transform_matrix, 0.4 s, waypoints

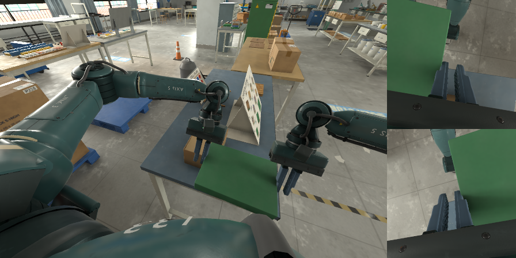R 364 -123 197, -47 0 -88, 2 100 -2, 12. L 363 119 204, -47 2 -88, 1 100 2, 12. Base. Head 23 43. Camera 106 32 583, 68 28 -68, 39 -92 0
right matrix: -0.881 0.022 -0.473 0.364 0.026 1.000 -0.003 -0.123 0.472 -0.015 -0.881 0.197; gripper: 0.012
left matrix: -0.883 0.015 -0.470 0.363 0.005 1.000 0.023 0.119 0.470 0.018 -0.882 0.204; gripper: 0.012
base: 0.000 0.000 0.000
head: 0.399 0.749

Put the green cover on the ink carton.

right matrix: -0.883 0.029 -0.468 0.364 0.024 1.000 0.016 -0.117 0.469 0.003 -0.883 0.198; gripper: 0.014
left matrix: -0.882 0.016 -0.470 0.362 0.015 1.000 0.004 0.112 0.470 -0.004 -0.883 0.204; gripper: 0.014
base: -0.003 0.009 0.041
